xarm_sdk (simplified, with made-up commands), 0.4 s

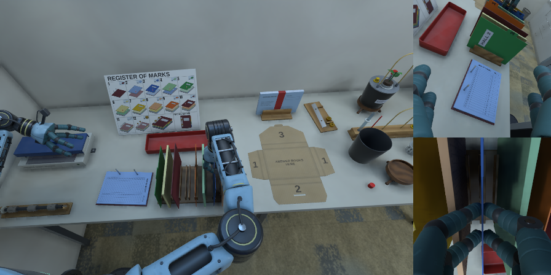R 515 -407 153, 0 5 -100, -8 100 5, 0, tips 19 -6 131, 19 7 132, -19 7 131, -19 -6 131. L 553 117 240, -1 -87 -49, -87 -24 43, 112, tips 19 66 131, 19 -66 131, -19 -66 131, -19 66 131. Base. Camera 106 -427 909, 58 6 -81, 6 -100 -3
right.set_servo_cartesian([514.8, -407.4, 153.1, 177.0, 0.1, -175.6])
right.set_gripper_position(0)
right.move_thumb(18.7, -5.8, 131.1)
right.move_index(18.6, 6.8, 131.6)
right.move_middle(-18.6, 6.9, 130.7)
right.move_ring(-18.6, -6.1, 130.6)
left.set_servo_cartesian([552.5, 116.6, 240.2, 138.7, -49.1, -41.1])
left.set_gripper_position(850)
left.move_thumb(18.6, 66.1, 131.0)
left.move_index(18.6, -66.1, 131.0)
left.move_middle(-18.6, -66.1, 131.0)
left.move_ring(-18.6, 66.1, 131.0)
base.move(0.0, 0.0, 0.0)

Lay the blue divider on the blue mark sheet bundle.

right.set_servo_cartesian([515.0, -407.8, 169.9, 177.0, 0.1, -175.6])
right.move_thumb(18.7, 24.6, 107.7)
right.move_index(18.6, -36.6, 91.1)
right.move_middle(-18.6, -33.9, 94.2)
right.move_ring(-18.6, 34.3, 93.2)
left.set_servo_cartesian([552.7, 116.6, 240.2, 138.6, -49.1, -41.1])
base.move(0.1, -0.2, 0.0)
